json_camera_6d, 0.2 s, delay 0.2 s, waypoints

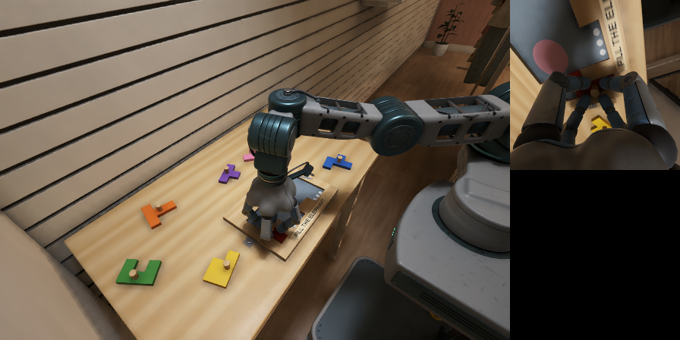R 39 134 604, 3 75 66, -25 64 -73, 29, tips 0 -24 157, 24 0 158, 0 24 157, -24 0 157. Camera 1302, -3 -75 -67
{"arm": {"position": [0.039, 0.134, 0.604], "rotation": [0.969, 0.143, -0.202, -0.246, 0.642, -0.727], "gripper": 0.029, "thumb": [0.000, -0.024, 0.157], "index": [0.024, 0.000, 0.158], "middle": [0.000, 0.024, 0.157], "ring": [-0.024, 0.000, 0.157]}}

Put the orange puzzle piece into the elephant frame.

{"arm": {"position": [0.039, 0.128, 0.598], "rotation": [0.969, 0.139, -0.206, -0.246, 0.641, -0.727], "gripper": 0.029, "thumb": [0.000, -0.024, 0.157], "index": [0.024, 0.000, 0.158], "middle": [0.000, 0.024, 0.157], "ring": [-0.024, 0.000, 0.157]}}
